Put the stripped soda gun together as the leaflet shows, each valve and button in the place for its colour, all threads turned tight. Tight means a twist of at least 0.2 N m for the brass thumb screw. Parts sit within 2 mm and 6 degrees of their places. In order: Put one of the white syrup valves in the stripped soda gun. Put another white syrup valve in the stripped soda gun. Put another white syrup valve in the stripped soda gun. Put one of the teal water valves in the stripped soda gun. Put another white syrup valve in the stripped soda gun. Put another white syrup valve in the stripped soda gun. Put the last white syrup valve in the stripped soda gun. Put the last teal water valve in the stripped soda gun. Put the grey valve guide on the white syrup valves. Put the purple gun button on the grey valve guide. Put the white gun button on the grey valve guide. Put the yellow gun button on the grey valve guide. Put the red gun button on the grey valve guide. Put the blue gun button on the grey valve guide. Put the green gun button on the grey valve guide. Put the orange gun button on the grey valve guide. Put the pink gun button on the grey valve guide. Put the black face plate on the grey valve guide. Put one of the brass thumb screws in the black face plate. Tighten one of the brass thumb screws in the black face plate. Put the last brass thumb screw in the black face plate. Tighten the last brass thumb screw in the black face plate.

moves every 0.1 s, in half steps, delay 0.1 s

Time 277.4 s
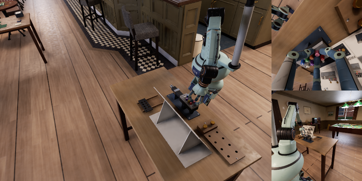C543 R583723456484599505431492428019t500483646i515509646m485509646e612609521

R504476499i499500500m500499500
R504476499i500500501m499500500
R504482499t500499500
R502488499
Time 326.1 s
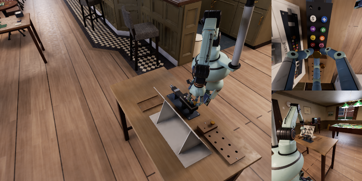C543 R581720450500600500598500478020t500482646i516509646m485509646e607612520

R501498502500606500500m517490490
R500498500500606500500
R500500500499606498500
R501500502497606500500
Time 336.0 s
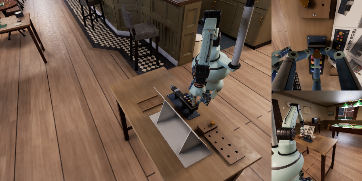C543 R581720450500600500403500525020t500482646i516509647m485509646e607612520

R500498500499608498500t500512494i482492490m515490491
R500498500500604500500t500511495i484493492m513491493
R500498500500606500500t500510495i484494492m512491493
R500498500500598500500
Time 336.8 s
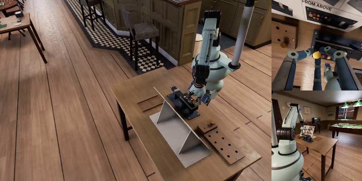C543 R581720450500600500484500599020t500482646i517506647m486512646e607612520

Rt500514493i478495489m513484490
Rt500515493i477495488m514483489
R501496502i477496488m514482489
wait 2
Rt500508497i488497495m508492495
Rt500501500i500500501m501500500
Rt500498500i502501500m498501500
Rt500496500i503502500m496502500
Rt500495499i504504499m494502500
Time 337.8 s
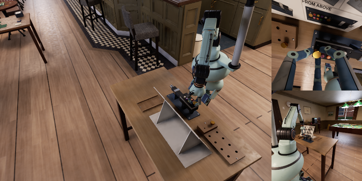C543 R581720450500600500484500599024t500480647i519507647m485513646e607612520

Rt500495499i503505499m495500500
Rt500498500m496499500
Ri500502500
R500500500500480500500
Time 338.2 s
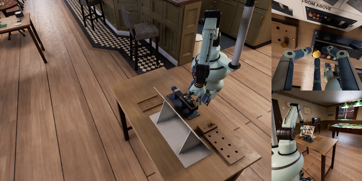C543 R581719450500600500485500599034t500475646i522512646m479513646e607612520

R500500500500442500500
R500500500500416500500
R500500500500408500500
R500500500500408500500
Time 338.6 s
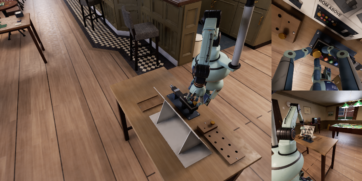C543 R581720450500600500443500582034t500475646i522512647m479513646e607612520

R500500500500406500500
R500500500500418500500
R500500500500442500500
R500500500500466500500
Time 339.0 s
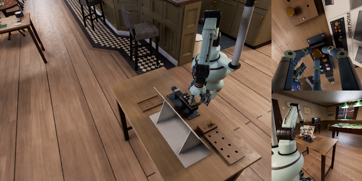C543 R581720450500600500406500533034t500475646i522512647m479513646e607612520

hold
hold
hold
hold
hold
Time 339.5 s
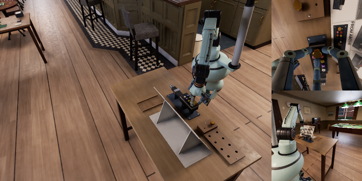C543 R581720450500600500403500523034t500475646i522512647m479513646e607612520

R500502500
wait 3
Rt500505500i495498500m504497500
hold
Rt500505500i495498500
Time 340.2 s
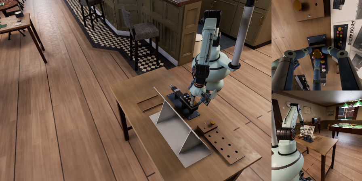C543 R581720450500600500403500523029t500478647i520511647m480511647e607612520

Rt500505500i495497500m504498500
Rt500505500i500499500m504498500
Rt500501500i498499499m501500500
Rt500509495i487492493m511494494
R499502498t500516491i478487487m519489488
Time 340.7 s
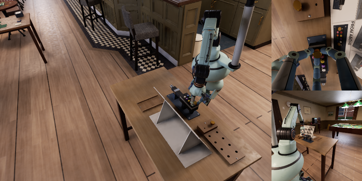C543 R582720450500600500403500523023t500482647i518510647m483510647e607612520

R499500498500506500500t500516491i478487486m520488487
R500500500500516500500i479488487m520489488
R500500500500524500500
R500498500500528500500t500516492i477488487m520488488
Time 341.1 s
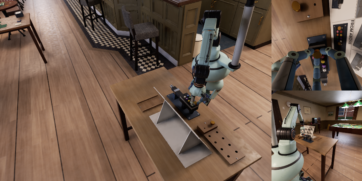C543 R581720450500600500405500531019t500483646i517509646m485510646e607612520

R500498500500530500500t500519490i474487484m522486485
R499500498500528500500t500521489i470487481m524483483
R499500498500528500500t500522488i468487480m524482482
R499498498500530500500i468488480
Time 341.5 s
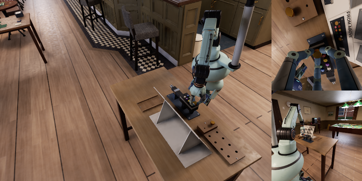C543 R582720450500600500413500550019t500484646i518507646m487511645e607612520

R499498498500528500500m523481482
R499498498500528500500
R497498500500530500500
R497498500500530500500i468490480m522480482
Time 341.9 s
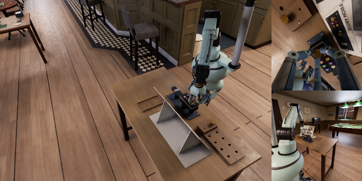C543 R582720450500600500425500566019t500484646i518507646m487511645e607612520

R497498500500530500500
R497498500500530500500
R497498500500528500500i467491480
R497498500500528500500
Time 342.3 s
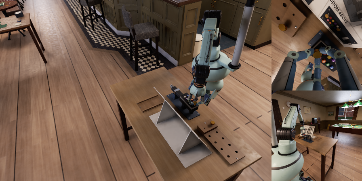C543 R582720450500600500441500581019t500484646i518507646m487510645e607612520

R497498500500530500500
R498498501500530500500t501521488i466492480m521479483
R498498501500530500500
R498498501500530500500
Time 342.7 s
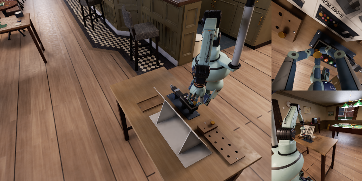C543 R582720450500600500458500591019t500483646i518507646m487510645e607612520

R498498501500530500500t501522488i466493479m521478482
R498498501500530500500
R498498501500530500500
R498498501500530500500
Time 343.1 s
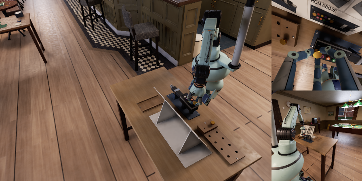C543 R582720449500600500478500598019t500484646i518507646m487511645e607612520

R498498501500530500500t501521488i465494479m520477482
R498498501500530500500t501522488m519476482
R498498501500524500500t501522488i464495479
R500498503500514500500t501522488m519474482
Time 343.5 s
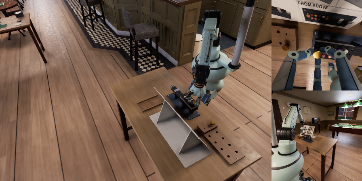C543 R581720449500600500498500600019t500483646i517506646m487512645e607612520

Rt501522487i465496479
Rt501522487i465497479m519473481
Rt501522487
Rt501522487m519472481
Rt502522487i464498479m518472481
Rt501512495i480498491m511485492
Rt500501500i500499500m501500500
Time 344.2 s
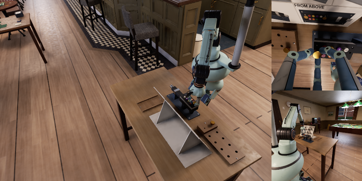C543 R581720449500600500501500600019t500483646i517507646m486512646e607612520

Rt500498500i502501500m498501500
Rt500496500i503502500m496502500
Rt500495499i503504500m494501500
Rt500495500i503505500
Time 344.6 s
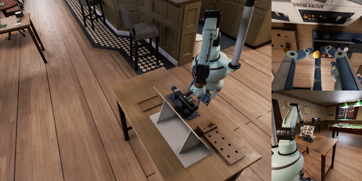C543 R581720450500600500502500600028t500478646i520508646m483514646e607612520

Rt500497500i502504500m496499500
hold
Ri500501500
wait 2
R500486500t500498500i501501500m498501500
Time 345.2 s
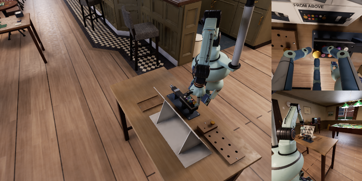C543 R581720450500600500502500600034t500475646i522512647m479513646e607612520

R502472499500494500500
R505464494500468500500
R510468490500440500500
R514480485502422499500
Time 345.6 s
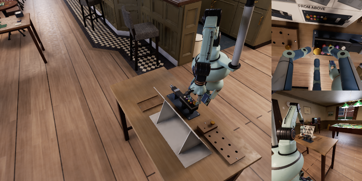C543 R582714449500600499486501599037t500473646i523513647m477514646e609610522

R516492481502412499500
R517500480500408500500
R518502481500408500500
R517498480500406500500
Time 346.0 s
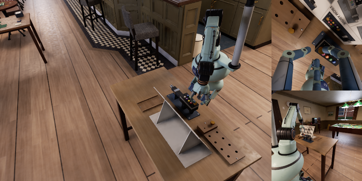C543 R586712445500600500428500569037t500473646i523513647m477514646e610611519

R517498480500408500500
R517500480500408500500
R518500481500408500500
R517500480500408500500
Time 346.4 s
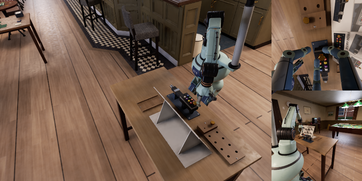C543 R590712441500600500400500507037t500473646i523513647m477514646e612613517

R516500481500408500500
R517500482500408500500
R518500481500406500500
R517500480500406500500
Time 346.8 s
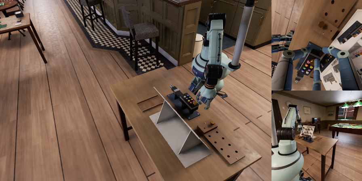C543 R593712436500600500419500442037t500473646i523513647m477514646e613615514

R517500480500408500500
R517502480500406500500
R517502480500408500500
R517504480500406500500
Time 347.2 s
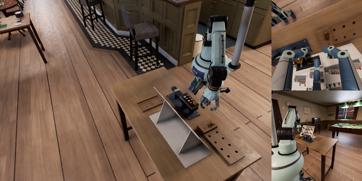C543 R597712432500600500475500403037t500473646i523513647m477514646e615618511

R517506480500406500500
R517508482500406500500
R517510482498406501500
R515514484498408501500
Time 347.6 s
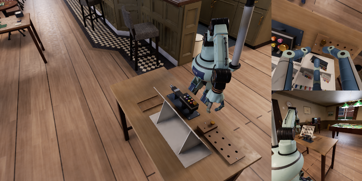C543 R601714428500600500543500410037t500473646i523513647m477514646e617621508

R514516485501406502500
R512518486501408502500
R510520487500410500500
R509522488500408500500
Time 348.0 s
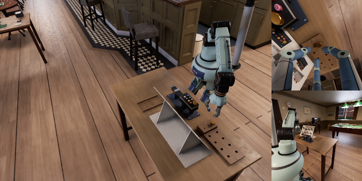C543 R604717425500600500591500459037t500473646i523513647m477514646e618625505

R507524492500408500500
R505526494500408500500
R504524495500406500500
R503526498500408500500
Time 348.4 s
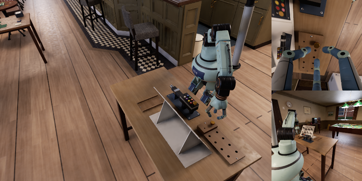C543 R605723423500600500596500526037t500473646i523513647m477514646e618628503

R503528498500416500500
R502524499500444500500
R500518500500472500500
hold
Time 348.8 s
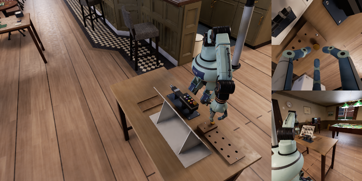C543 R605728423500600500571500571037t500473646i523513647m477514646e618630502

R500504500498498501500
R500500500
R500500500500500500500
hold
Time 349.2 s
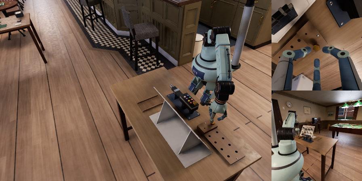C543 R605729423500600500569500572037t500473646i523513647m477514646e618630502

hold
R500514500
R499528498
R500538497
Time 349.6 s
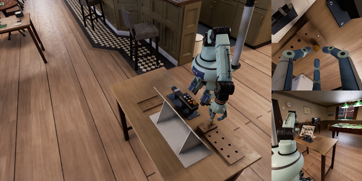C543 R605731423500600500569500572037t500473646i523513647m477514646e618632501

R500538497
R500532500
R499518498
R500510500
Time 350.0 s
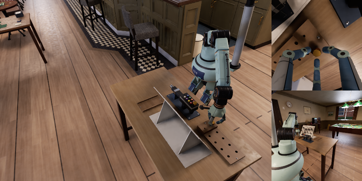C543 R605738422500600500569500572037t500473646i523513647m477514646e617635499

hold
hold
hold
Rt500505500i496498500m503498500
hold
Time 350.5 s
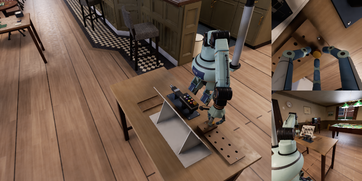C543 R605739422500600500569500572035t500474646i522513647m478513646e617635499

Rt500505500i496497500
Rt500505500i496497500m503498500
Rt500505500i496497500m503498500
Rt500505500i495498500m503498500
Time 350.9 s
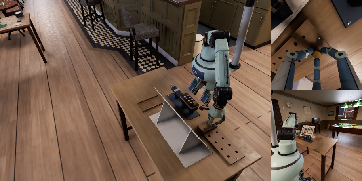C543 R605739422500600500569500572025t500481647i518510647m481511646e617635499

Rt500499500i499500500m503498501
Rt500501499i498499499m500499500
Rt500506497i493495496m505497497
Rt500510496i489493494m509495495
R500492500
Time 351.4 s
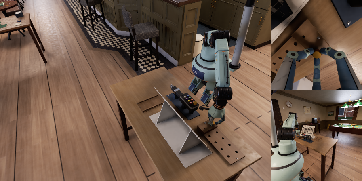C543 R605739422500600500569500572022t500482646i516509647m483510646e617635499

R500480500t500508497
R500462500
R500444500
R496430511
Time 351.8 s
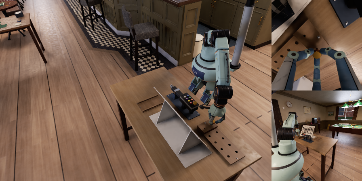C543 R605733422500600500569500572021t500483646i516509646m483510646e618631501

R490424530
R482428553
R473442575i490493495m509494495
R467452587t500509496i488492494m511493494
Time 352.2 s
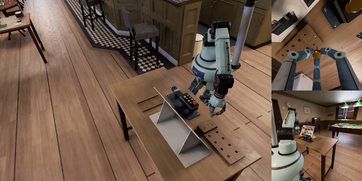C543 R602717430500600499569500572021t500483646i516509646m483510646e616617511

R465456591t500510496i487492494m512493494
R463460590t500511495i486492493
R457464590m512493494
R449468588
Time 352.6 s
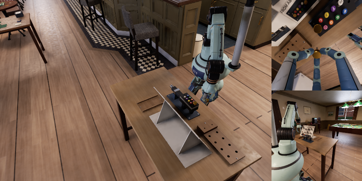C543 R595708450500600499569501572020t500483646i516509646m483510646e614603527

R439472586503498500500
R431480574
R424492562
R432506549
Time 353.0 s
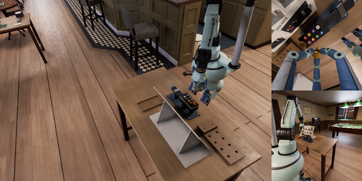C543 R581703467500600499569500573020t500483646i516509646m483510646e611598538

R443520538t500509496i489492494m510494495
R461530524t500510495i488492493m512493494
R478536514t500507497i491494496m508495496
R489532506
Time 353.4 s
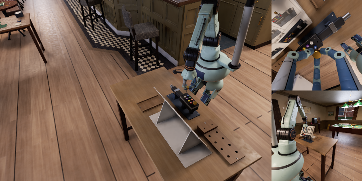C543 R570708474500600500569500573020t500483646i516509646m483510646e606599538

R497522502
R500512500
hold
R500500500
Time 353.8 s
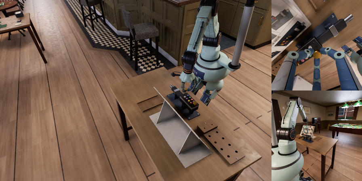C543 R570712474500600500569500573021t500483646i516509647m483510646e606600537

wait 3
R502504499
R500510497
R499510498
R499508498
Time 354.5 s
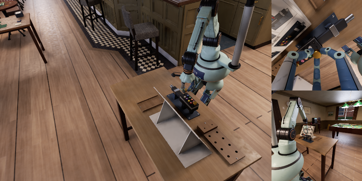C543 R570713474500600500569500573021t500483646i516509647m483510646e605601536

R500506500t500508497i490493495m509494496
Rt500509496i488492494m510493495
Rt500510495i487492493m511493494
Rt500511495
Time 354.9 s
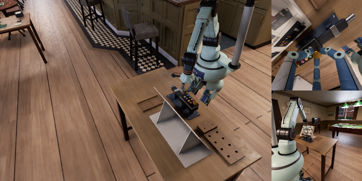C543 R569714474500600500569500573020t500483646i516509646m483510645e605601536

Ri487492493m512493494
R500500500
R500494500
R500492500t500509496i489493495m509494496
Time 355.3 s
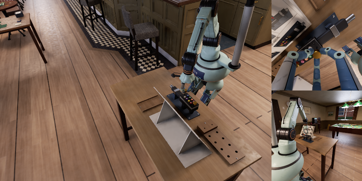C543 R569713474500600500569500573020t500483646i516509646m483510645e605601537

R500490500t500508497i491494496m507495497
hold
hold
hold
